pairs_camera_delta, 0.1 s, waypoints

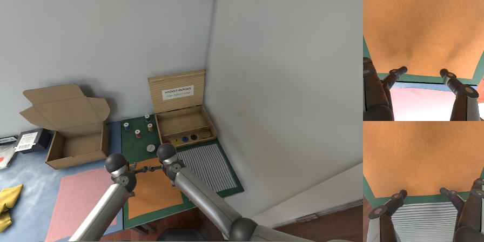R -45 274 769, 5 64 76, -24 -73 63, 70, tips 0 -45 145, 23 101 131, 0 43 146, -23 100 132. L -238 308 736, 0 65 76, 25 73 -63, 70, tips 0 45 145, 23 -102 130, 0 -43 147, -23 -102 130. Base. Head 0 49. Camera 790, 0 -65 -76

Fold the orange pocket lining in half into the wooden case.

R: position x=+0 y=+1 z=+2 rotation rx=+0.3 ry=+0.0 rz=+0.1 grip=+1 thumb thumb_x=+0 thumb_y=+0 thumb_z=+0 index index_x=+0 index_y=+2 index_z=-2 middle middle_x=+0 middle_y=+0 middle_z=+0 ring ring_x=+0 ring_y=+3 ring_z=-3 | L: position x=+0 y=+1 z=+1 rotation rx=+0.8 ry=-0.2 rz=+0.2 grip=+1 thumb thumb_x=+0 thumb_y=+0 thumb_z=+0 index index_x=+0 index_y=-2 index_z=-1 middle middle_x=+0 middle_y=+0 middle_z=+0 ring ring_x=+0 ring_y=-2 ring_z=-1 | base forward=+0 left=-1 turn_left=+0.0 | head pan=-0.2 tilt=+0.0
